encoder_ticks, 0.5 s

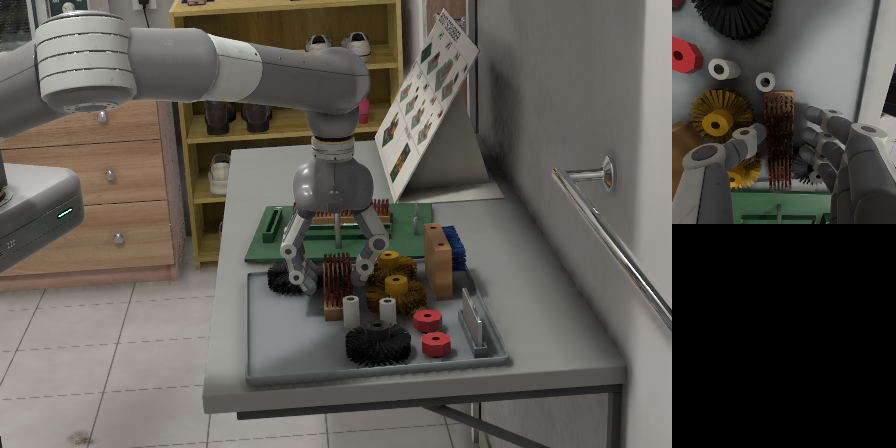R joints 28 69 78 106 -96 89 -154, 533 210 59, -4 -2 -100, -94 -34 5, 48, tips 0 -36 176, 30 34 178, 0 34 178, -30 34 178. Torso joints 720. Camera 1124 -1166 690, -37 86 -35, 93 37 -5
2366,2828,2930,3255,955,3061,299,48,0,-36,176,30,34,178,0,34,178,-30,34,178,720

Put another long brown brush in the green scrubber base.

2367,2837,2922,3257,954,3050,303,48,0,-36,176,30,34,178,0,34,178,-30,34,178,720
